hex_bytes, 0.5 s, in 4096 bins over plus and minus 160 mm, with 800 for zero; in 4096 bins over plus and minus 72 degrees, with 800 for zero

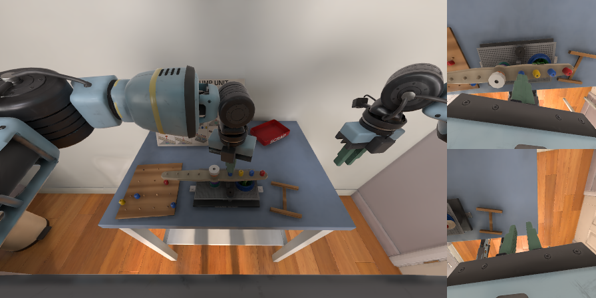R 342 327 270, 0 100 0, 99 0 11, 21. L 22 361 270, 0 100 0, 95 0 -31, 0. Base. Head 0 46. Camera 489, 0 72 69, 100 0 0

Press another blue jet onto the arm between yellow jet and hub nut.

800800800800800800D0081782092085D7E27FFFFB800800800800800
